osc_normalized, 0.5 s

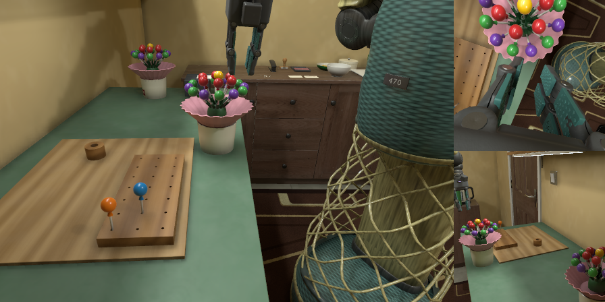R 562 -146 262, -6 -25 -97, -92 40 -4, 29. Camera 917 392 380, -46 -76 -46, -86 51 2

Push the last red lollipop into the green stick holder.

[-0.125, 0.498, -0.073, 0.078, -0.020, -0.018, -0.25]
